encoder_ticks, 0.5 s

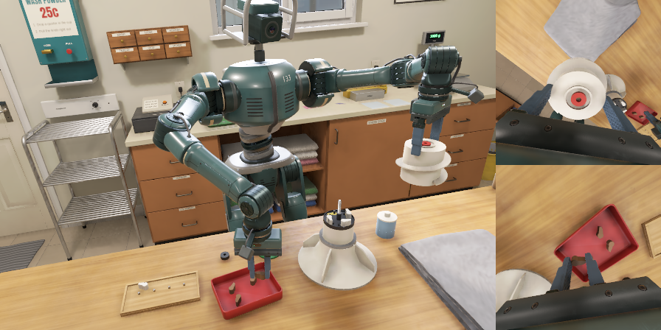R joints 90 29 -115 66 -79 68 58, 569 -227 920, -1 -1 -100, -40 -92 1, 26. L joints 100 35 -83 68 93 -106 -124, 561 246 1170, 0 1 -100, 37 -93 -1, 93. Torso joints 472. Base. Camera 1155 -410 1508, -87 26 -43, 32 95 -7
3076,2380,735,2794,1151,2823,2704,26,3190,2445,1107,2824,3102,847,637,93,472,0,0,2048

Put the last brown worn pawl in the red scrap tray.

3014,2356,732,2739,1139,2779,2684,24,3191,2445,1107,2824,3103,846,637,85,472,0,0,2048
